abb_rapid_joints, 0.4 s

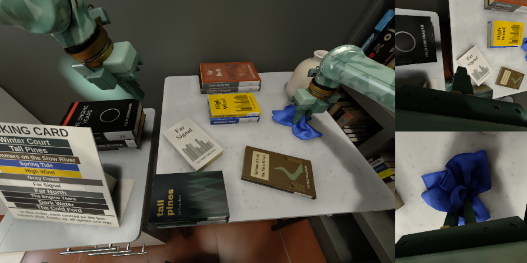R joints 96 36 -83 67 114 -106 51, 655 -281 774, 1 0 -100, 23 -97 1, 12. L joints 148 55 -118 124 123 -76 85, 508 198 945, 29 -20 -93, -5 -98 20, 0. Torso joints 169. Base. Head 9 52. Camera 222 11 1193, 61 9 -78, 15 -99 0
T_ROB_R: MoveAbsJ [96.4,36.3,-82.5,67.4,114.5,-105.6,51.0], vmax, fine, tool0;
T_ROB_R: g_MoveTo 11.9;
T_ROB_L: MoveAbsJ [147.5,54.6,-118.4,123.8,122.7,-76.2,85.4], vmax, fine, tool0;
T_ROB_L: g_MoveTo 0.0;
Set_torso [168.6];
Set_base [0.0,0.0,0.0];
Set_head [8.6,51.6];

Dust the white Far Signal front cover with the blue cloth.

T_ROB_R: MoveAbsJ [98.9,36.7,-82.5,68.4,117.4,-108.8,52.9], vmax, fine, tool0;
T_ROB_R: g_MoveTo 6.2;
Set_base [0.0,-0.2,0.0];
